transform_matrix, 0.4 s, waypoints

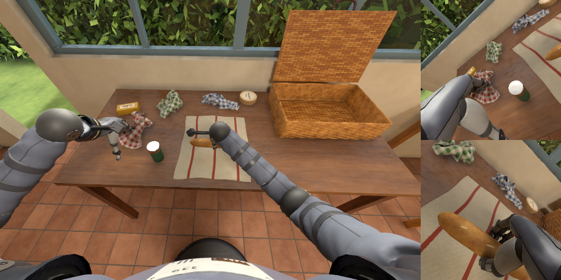R 576 -20 68, 0 0 -100, 100 -3 0, 39, tips 16 19 124, 21 74 125, 4 74 125, -13 73 122, -28 71 109. L 460 300 223, 0 0 -100, -100 0 0, 96, tips 15 12 123, 21 -106 124, 4 -106 125, -13 -107 122, -28 -104 102. Base. Head 0 52. Camera 126 0 665, 62 0 -79, 0 -100 0
right matrix: 0.029 1.000 -0.003 0.576 1.000 -0.029 -0.004 -0.020 -0.004 -0.003 -1.000 0.068; gripper: 0.039; thumb: 0.016 0.019 0.124; index: 0.021 0.074 0.125; middle: 0.004 0.074 0.125; ring: -0.013 0.073 0.122; little: -0.028 0.071 0.109
left matrix: 0.002 -1.000 -0.002 0.460 -1.000 -0.002 0.001 0.300 -0.001 0.002 -1.000 0.223; gripper: 0.096; thumb: 0.015 0.012 0.123; index: 0.021 -0.106 0.124; middle: 0.004 -0.106 0.125; ring: -0.013 -0.107 0.122; little: -0.028 -0.104 0.102
base: 0.000 0.000 0.000
head: 0.001 0.907

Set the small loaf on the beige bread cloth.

right matrix: 0.029 1.000 -0.001 0.577 1.000 -0.029 -0.002 -0.010 -0.002 -0.001 -1.000 0.061; gripper: 0.025; thumb: 0.015 0.028 0.123; index: 0.021 0.067 0.124; middle: 0.003 0.071 0.124; ring: -0.013 0.070 0.121
left matrix: 0.003 -1.000 -0.004 0.460 -1.000 -0.003 0.000 0.300 0.000 0.004 -1.000 0.223
head: -0.003 0.907
